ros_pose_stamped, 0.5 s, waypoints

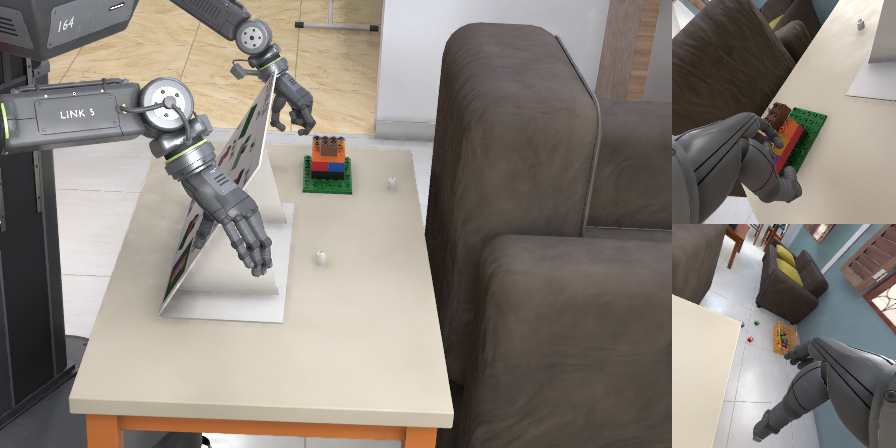R 520 -227 242, 0 0 -100, 100 0 0, 81, tips 13 -10 103, 18 89 104, 3 90 105, -11 90 102, -24 88 86. L 189 499 78, -2 0 -100, -100 -8 2, 16, tips 14 -19 91, 14 -59 92, 6 -36 61, -8 -34 54, -18 -33 49. Base. Camera 1198 -1279 923, -40 80 -45, 88 47 5
right_pose: {position: {x: 0.5201, y: -0.2268, z: 0.2419}, orientation: {x: -0.707, y: -0.707, z: 0.001, w: 0.001}}
right_gripper: {position: 0.0806}
right_thumb: {thumb_x: 0.0125, thumb_y: -0.0103, thumb_z: 0.1033}
right_index: {index_x: 0.0177, index_y: 0.0890, index_z: 0.1043}
right_middle: {middle_x: 0.0033, middle_y: 0.0896, middle_z: 0.1053}
right_ring: {ring_x: -0.0105, ring_y: 0.0899, ring_z: 0.1022}
right_little: {little_x: -0.0237, little_y: 0.0878, little_z: 0.0858}
left_pose: {position: {x: 0.1890, y: 0.4986, z: 0.0784}, orientation: {x: 0.735, y: -0.678, z: -0.006, w: 0.006}}
left_gripper: {position: 0.0158}
left_thumb: {thumb_x: 0.0139, thumb_y: -0.0194, thumb_z: 0.0912}
left_index: {index_x: 0.0144, index_y: -0.0593, index_z: 0.0917}
left_middle: {middle_x: 0.0056, middle_y: -0.0363, middle_z: 0.0606}
left_ring: {ring_x: -0.0081, ring_y: -0.0341, ring_z: 0.0542}
left_little: {little_x: -0.0180, little_y: -0.0325, little_z: 0.0493}
base: {forward: 0.0000, left: 0.0000, turn_left: 0.000}

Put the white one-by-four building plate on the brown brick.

right_pose: {position: {x: 0.5201, y: -0.2268, z: 0.2417}, orientation: {x: -0.707, y: -0.707, z: 0.000, w: 0.001}}
left_pose: {position: {x: 0.0992, y: 0.4555, z: 0.0476}, orientation: {x: 0.495, y: -0.869, z: 0.000, w: -0.001}}
left_gripper: {position: 0.0160}
left_thumb: {thumb_x: 0.0139, thumb_y: -0.0194, thumb_z: 0.0906}
left_index: {index_x: 0.0142, index_y: -0.0594, index_z: 0.0921}
left_middle: {middle_x: 0.0056, middle_y: -0.0365, middle_z: 0.0619}
left_ring: {ring_x: -0.0080, ring_y: -0.0341, ring_z: 0.0558}
left_little: {little_x: -0.0177, little_y: -0.0326, little_z: 0.0493}
base: {forward: 0.0001, left: 0.0000, turn_left: 0.000}
